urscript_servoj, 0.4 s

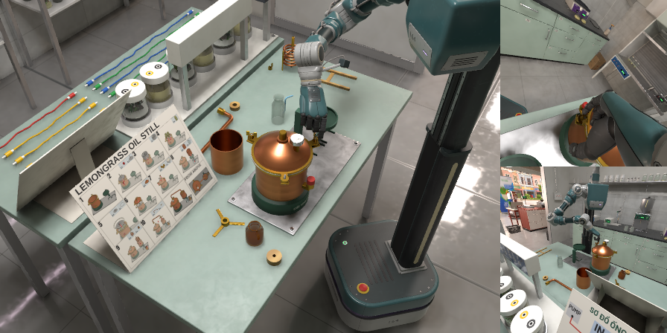R joints 19 44 -45 124 63 -69 -32, 340 -35 225, 0 -1 -100, 8 100 -1, 40, tips 15 8 125, 17 82 126, 6 43 74, -10 40 66, -21 39 60. Torso joints 895. Base. Camera 745 1028 1250, -13 -68 -73, -98 20 -1
servoj([0.3254, 0.7597, -0.7887, 2.1576, 1.0976, -1.2058, -0.5528])
rq_move(149)
set_thumb([0.015, 0.008, 0.125])
set_index([0.017, 0.082, 0.126])
set_middle([0.006, 0.043, 0.074])
set_ring([-0.010, 0.040, 0.066])
set_little([-0.021, 0.039, 0.060])
set_torso([0.895])
set_base([0.000, 0.000, 0.0000])

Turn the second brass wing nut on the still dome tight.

servoj([0.3562, 0.7687, -0.7695, 2.0988, 1.1601, -1.2042, -0.6111])
rq_move(140)
set_index([0.015, 0.089, 0.125])
set_middle([0.007, 0.043, 0.074])
set_ring([-0.010, 0.040, 0.065])
set_base([0.000, 0.000, 0.0006])
